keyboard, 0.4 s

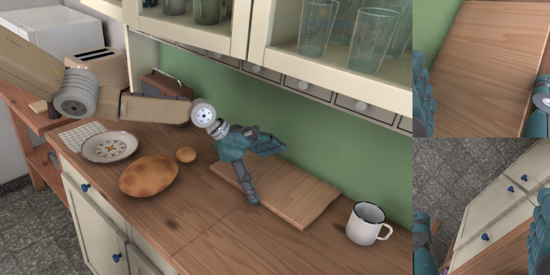R 79 570 142, 0 100 0, 0 0 100, 156, tips 0 -96 181, 43 93 184, 14 93 184, -14 93 184, -43 93 184. L 190 622 779, 71 70 -7, -38 30 -87, 156, tips 0 98 180, 43 -93 183, 14 -93 183, -14 -93 183, -43 -93 183. Camera 676, 2 55 84, 100 -3 0

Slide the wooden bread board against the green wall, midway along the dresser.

R> s1 L> d6 w7 x2
